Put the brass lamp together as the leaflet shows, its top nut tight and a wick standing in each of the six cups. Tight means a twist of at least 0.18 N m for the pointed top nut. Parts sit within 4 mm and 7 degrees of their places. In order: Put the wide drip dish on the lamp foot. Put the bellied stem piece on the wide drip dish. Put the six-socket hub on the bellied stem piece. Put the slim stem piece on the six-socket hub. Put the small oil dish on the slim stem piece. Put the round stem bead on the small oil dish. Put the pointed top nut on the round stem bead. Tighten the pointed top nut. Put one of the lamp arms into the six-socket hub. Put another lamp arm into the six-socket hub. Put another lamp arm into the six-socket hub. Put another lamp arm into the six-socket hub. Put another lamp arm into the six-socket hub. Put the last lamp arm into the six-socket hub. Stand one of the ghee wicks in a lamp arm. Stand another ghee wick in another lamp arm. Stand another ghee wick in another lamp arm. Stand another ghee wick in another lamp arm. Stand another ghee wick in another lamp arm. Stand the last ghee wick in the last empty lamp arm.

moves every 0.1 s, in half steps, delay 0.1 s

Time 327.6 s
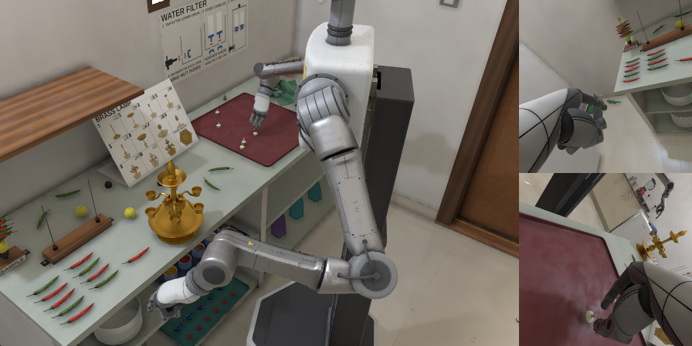C537 R502785719469595503490500401008t516533634i517567635m507547581r489543572e575694696 L452747434500600500600500496000t527415602i531381631m506457570r489459564e564706432

hold
R502516499t501504500i500497500
R502530499t501505500i500496500
R502522499t501505500i500496500
R500506500500500500500t501505500i501496500
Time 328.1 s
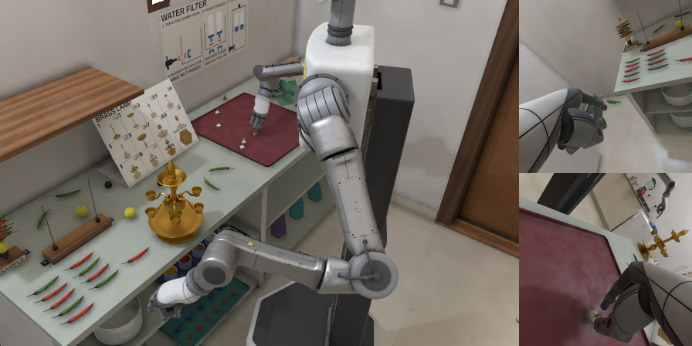C537 R502790719469595503490500401003t516537634i517564635m507547581r489543572e572697694 L452747434500600500600500496000t527415602i531381631m506457570r489459564e564706432

Rt501504500i501496500
Rt501504500i501496500
Rt501504500i500496500
Rt501505500i500495500
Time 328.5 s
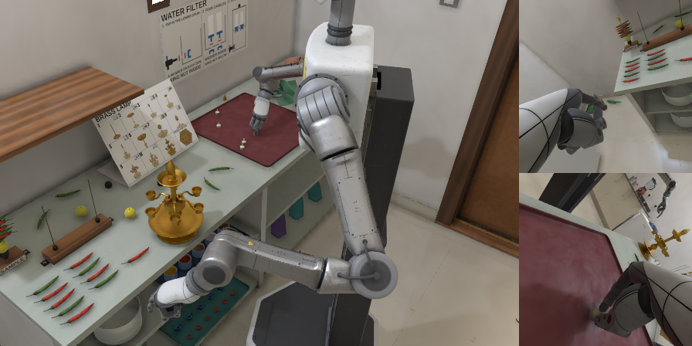C537 R502790719469595503490500401000t517541635i518560636m507547581r489543572e572697694 L452747434500600500600500496000t527415602i531381631m506457570r489459564e564706432

Rt500503499i500497499m500500499r500500499
Rt500505497i501494497m500500496r500500497
R502498499t500505497
Rt501508498i501493498m500500496r500500497
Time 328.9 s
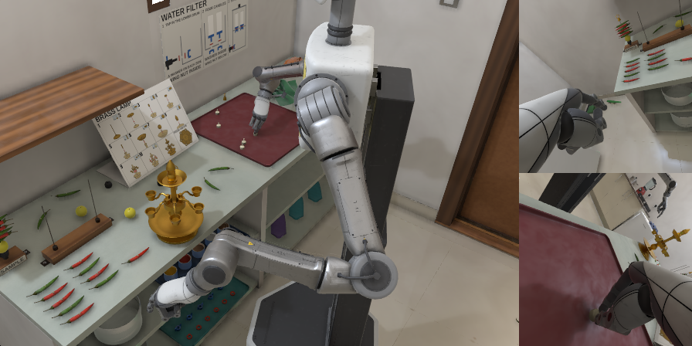C537 R502790719469595503490500401000t517542634i518559635m507547578r489544570e572697694 L452747434500600500600500496000t527415602i531381631m506457570r489459564e564706432

Rt501508499m500500497r500500497
Rt500508499m500500497r500500497
Rt500507498i501492498m500500497r500500497
hold
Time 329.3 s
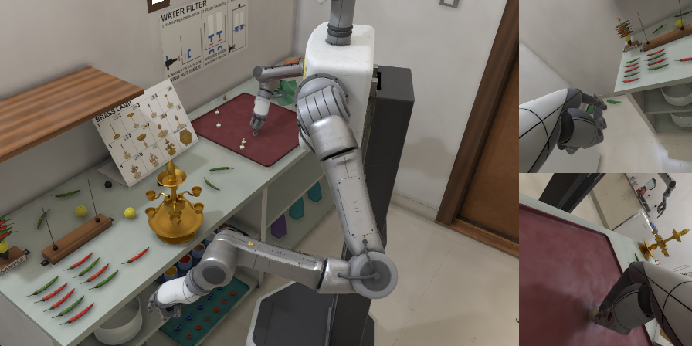C537 R502790720469595503490500401000t517543635i517559636m507547574r489544567e572697694 L452747434500600500600500496000t527415602i531381631m506457570r489459564e564706432

R502494499t500507498m500500498r500501498
R501474497
R499450489
R494436463500496500500
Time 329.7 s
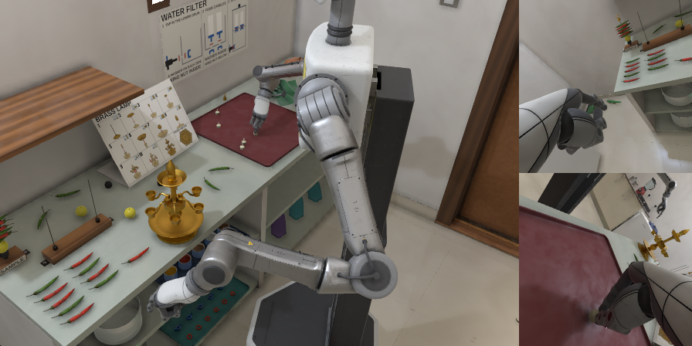C537 R502787719469595503490500401000t517542635i517558636m507547572r489544564e573695695 L452747434500600500600500496000t527415602i531381631m506457570r489459564e564706432

R488434435498490501500t500508498r500501500
R480444408498486501500t500508497
R475458388498484501500t500508497e521482503
R473464380498484501500t500507497
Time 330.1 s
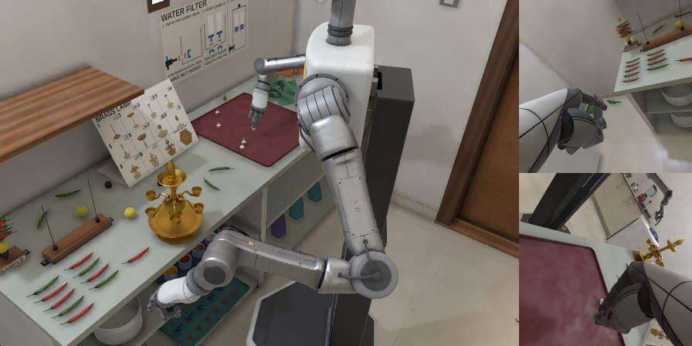C537 R499773703469595501498500400000t517543635i517559636m507547572r489545564e583688697 L452747434500600500600500496000t527415602i531381631m506457570r489459564e564706432

R473464380498484501500t500507498
R475468379498484501500t500507498
R475468379498484501500t500507498
R473468380498484501500t500508498
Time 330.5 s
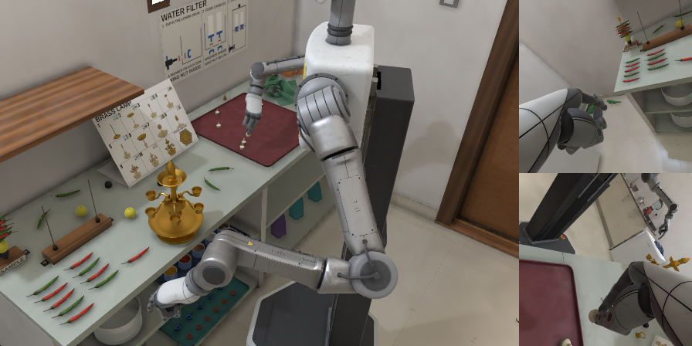C537 R493766677469595498510501400000t517542635i517558636m507547572r489545564e583688697 L452747434500600500600500496000t527415602i531381631m506457570r489459564e564706432

R473470380498482501500t500508498
R473470380498482501500t500508498
R472472381498484501500t500507498
R473474378498484501500t500507497
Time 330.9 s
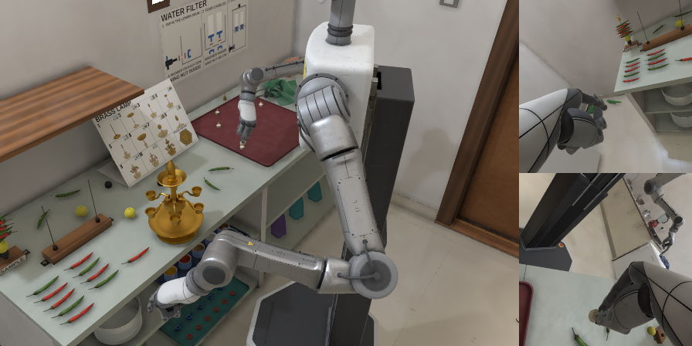C537 R488760653470595494521501402000t517543635i517558636m507547572r489545564e577692696 L452747434500600500600500496000t527415602i531381631m506457570r489459564e564706432

R474474377498484501500t499507497
R473474380498484501500t499507498
R473476380497484499500t499507498e422554459
R475480379497484499500t499508498e417556450
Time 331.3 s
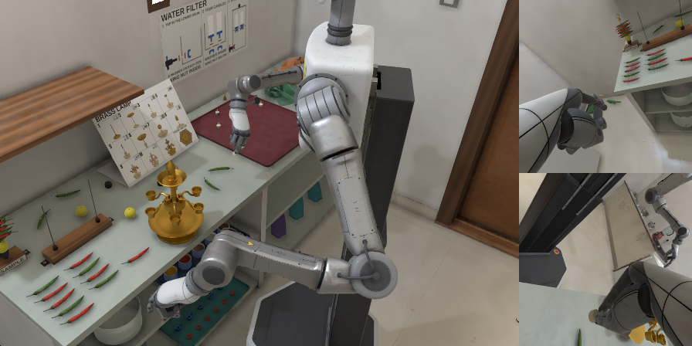C537 R481754623471595490534501406000t517542635i518558636m507547572r489545564e558705688 L452747434500600500600500496000t527415602i531381631m506457570r489459564e564706432

R474480377498484501500t499508498e412550444
R473482380498482501500t499508498e410544438
R473484380498482501500t499508498e406538431
R473484378498484501500t499508497e407534426
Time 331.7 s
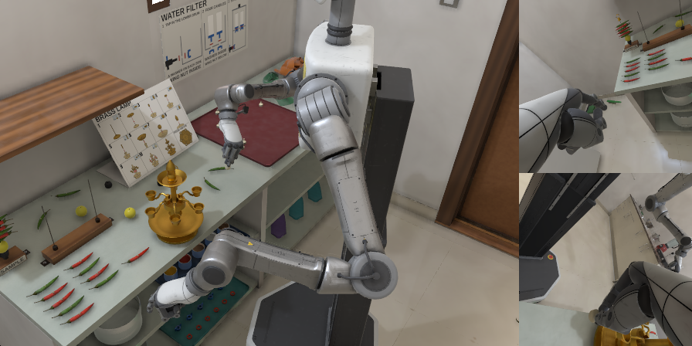C537 R476751599473595486545500411000t517542635i517558636m507547572r489545564e543714678 L452747434500600500600500496000t527415602i531381631m506457570r489459564e564706432

R475486379498484501500t499508497e410526418
R475488379500484500500t499507497e412518415
R472490383498484501500t499507498e415512411
R465496395498486501500t499507498e421504415
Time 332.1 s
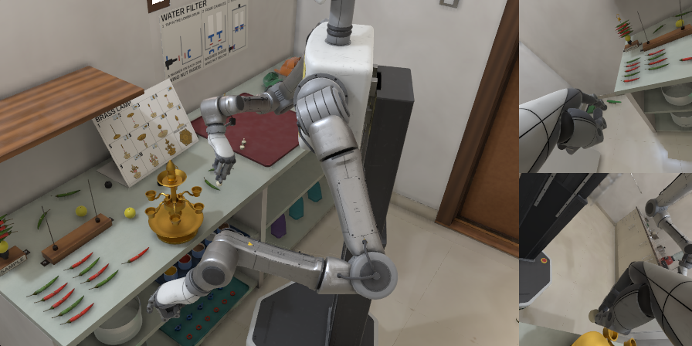C537 R469748568476595483557500418000t517542635i517558636m507547572r489545564e518720655 L452747434500600500600500496000t527415602i531381631m506457570r489459564e564706432

R457500416499488503500t499507498e429494427
R447508461499492503500t499508498e448486458
R444516504t499508498e469484486
R460522518t499508498
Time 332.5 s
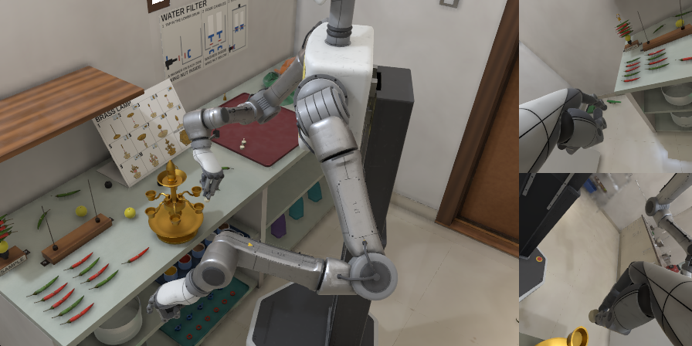C537 R458750553477595481563500423000t517542635i517558636m507547572r489545564e506717644 L452747433500600500600500496000t527415602i531381631m506457570r489459564e564706432

R480524514t499507497
R494514507t499507497
Rt499507497
Rt499507498
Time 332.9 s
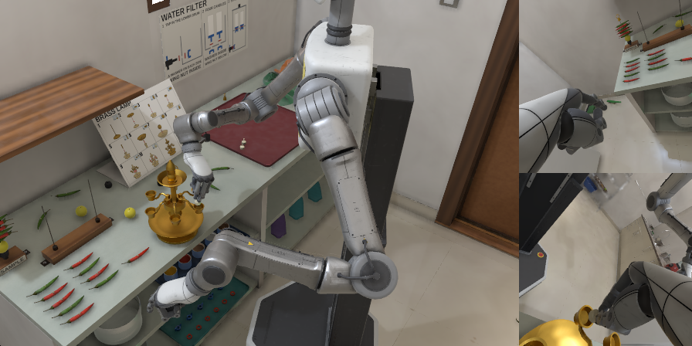C537 R453754555476595480563500422000t517542635i517558636m507547572r489545564e506717644 L452747434500600500600500496000t527415602i531381631m506457570r489459564e564706432

R501500502t499507498
Rt499507498
Rt499508498
R503506505496500495500t499508498
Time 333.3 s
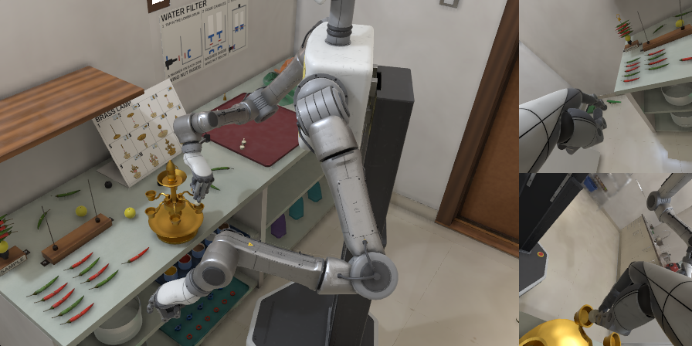C537 R453754555476595480563500422000t517542635i518558636m507547572r489545564e506717644 L452747434500600500600500496000t527415602i531381631m506457570r489459564e564706432

R503514507491500491500t499507498
R503516505493500494500t499507498
R502514504497500497500t498507498
R503512501t498507498
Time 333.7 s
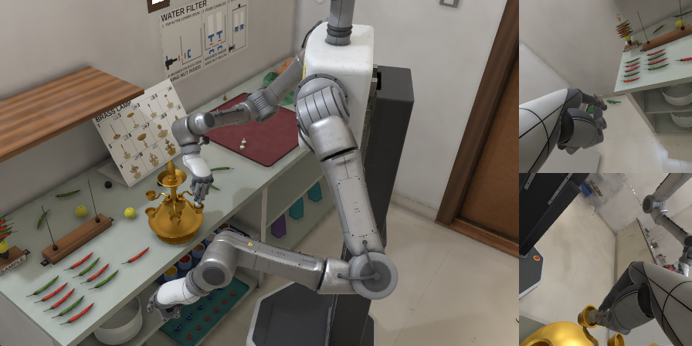C537 R453757556480595477563494423000t517542635i518558636m507547572r489545564e507718645 L452747434500600500600500496000t527415602i531381631m506457570r489459564e564706432

R503510501t498508497
R503506501t498508497
Rt498507497
Rt498507498
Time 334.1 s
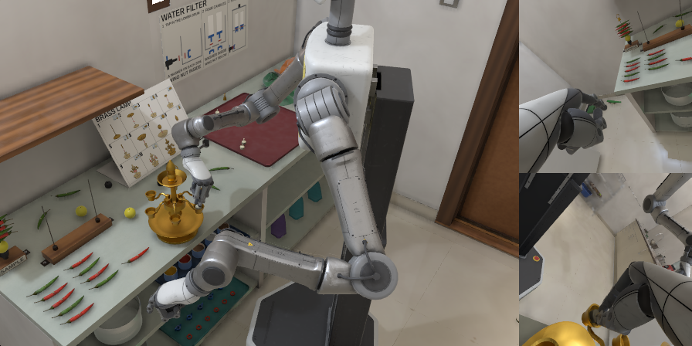C537 R454759556481595476563493423000t517543635i517558636m507547572r489545564e507718644 L452747434500600500600500496000t527415602i531381631m506457570r489459564e564706432

Rt498507498
Rt498507498
Rt498507498
R503498503t498507498
Rt498507498
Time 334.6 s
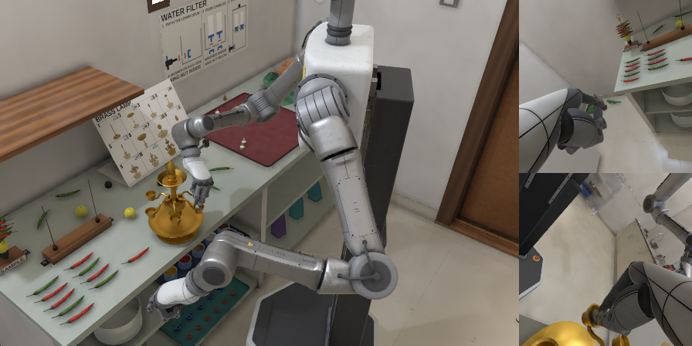C537 R454759556481595476563493423000t517542635i518558636m507547572r489545564e507718644 L452747434500600500600500496000t527415602i531381631m506457570r489459564e564706432

Rt498508498
Rt498507498
Rt498507498
Rt498507497
Rt499504499i501496499
Rt500500501i500501500
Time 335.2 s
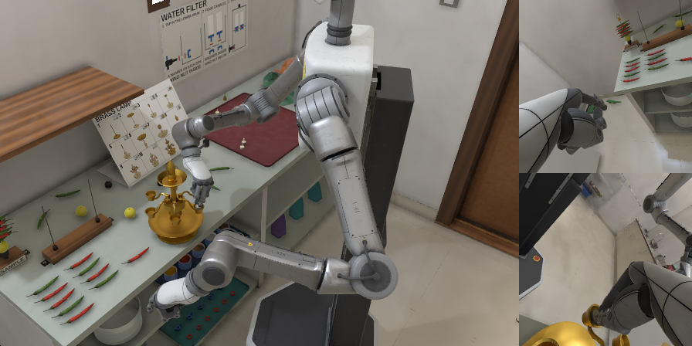C537 R454759556481595476563493423000t517542635i518558636m507547572r489545564e508718644 L452747434500600500600500496000t527415602i531381631m506457570r489459564e564706432

Rt500499500
hold
Rt500499500i500501500
Rt500499500
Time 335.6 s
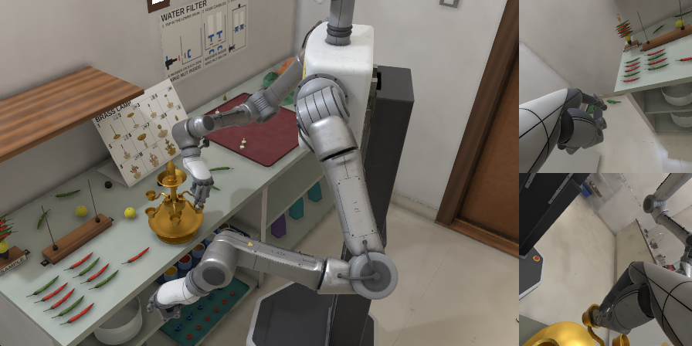C537 R454759556481595476563493423000t517541635i517560636m507547572r489545564e508718644 L452747434500600500600500496000t527415602i531381631m506457570r489459564e564706432

Rt499495500i499505500
Rt499495499i499505499m500499503r500499504
Rm500498504r500499505
Rm500498504r500499505
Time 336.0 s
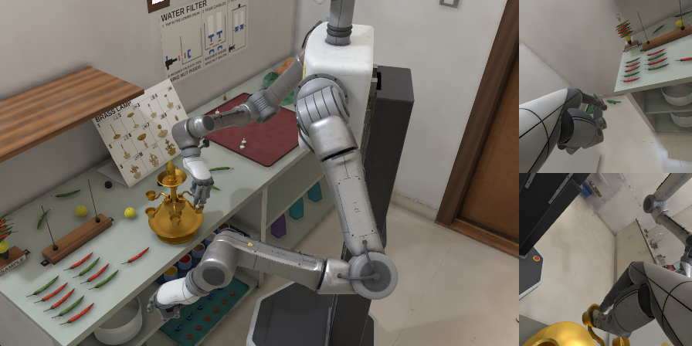C537 R454759556481595476563493423003t516536635i517564635m507547573r489545566e508718644 L452747434500600500600500496000t527415602i531381631m506457570r489459564e564706432

Rt500500499m500499503r500499504
Rt500501500m500500502
Rm500501502
Rm500501502
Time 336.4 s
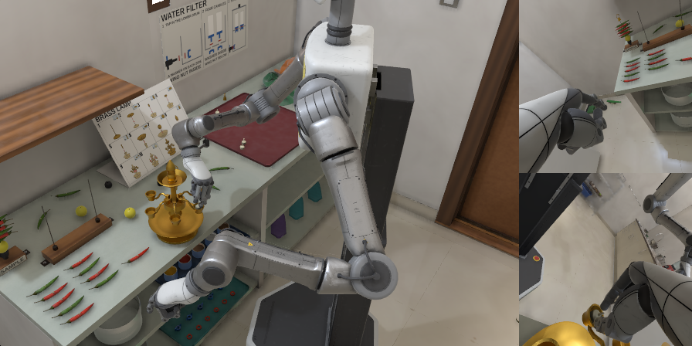C537 R454759556481595476563493423003t516536634i517565635m507546578r489543571e508718644 L452747434500600500600500496000t527415602i531381631m506457570r489459564e564706432

hold
Rm500501502
hold
R505488502t500497500i500503500
R509470500
R524452495
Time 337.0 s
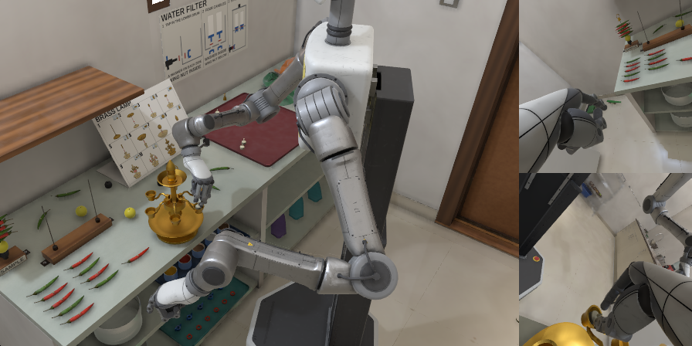C537 R454757556481595476563493423006t516535634i517567635m507547580r489543571e508718645 L452747434500600500600500496000t527415602i531381631m506457570r489459564e564706432

R549444493
R558452520502502499500t500499500
R546470571503508497500e541500556
R534488608504510494500e554494574
